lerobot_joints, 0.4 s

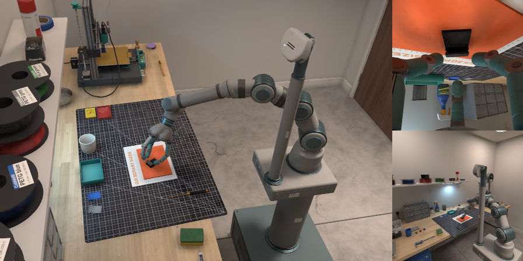R joints -72 30 26 58 43 50 -133, 159 742 57, -38 51 -77, -92 -13 37, 54, tips 0 -37 179, 32 18 179, -31 18 179. Camera -1205 845 1379, 74 -18 -64, -20 -98 4
{"j1.pos": -72.0, "j2.pos": 29.8, "j3.pos": 26.1, "j4.pos": 57.8, "j5.pos": 43.0, "j6.pos": 49.7, "j7.pos": -133.1, "grip.pos": 29, "thumb_x.pos": 0.0, "thumb_y.pos": -37.0, "thumb_z.pos": 179.1, "index_x.pos": 32.5, "index_y.pos": 18.0, "index_z.pos": 179.2, "middle_x.pos": -31.1, "middle_y.pos": 17.8, "middle_z.pos": 178.6}

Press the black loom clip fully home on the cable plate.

{"j1.pos": -75.0, "j2.pos": 31.4, "j3.pos": 24.5, "j4.pos": 56.9, "j5.pos": 34.3, "j6.pos": 49.0, "j7.pos": -125.7, "grip.pos": 31, "thumb_x.pos": 0.0, "thumb_y.pos": -39.0, "thumb_z.pos": 179.0, "index_x.pos": 33.0, "index_y.pos": 18.6, "index_z.pos": 179.2, "middle_x.pos": -32.9, "middle_y.pos": 18.8, "middle_z.pos": 178.6}
